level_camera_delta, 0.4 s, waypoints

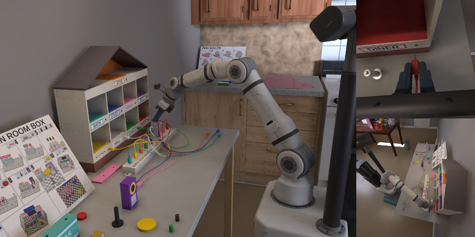R -130 492 1536, -54 82 19, 34 1 94, 11. Base. Camera 562, -1 31 95, 100 3 0

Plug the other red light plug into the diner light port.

R487502509500499500489 B500500500
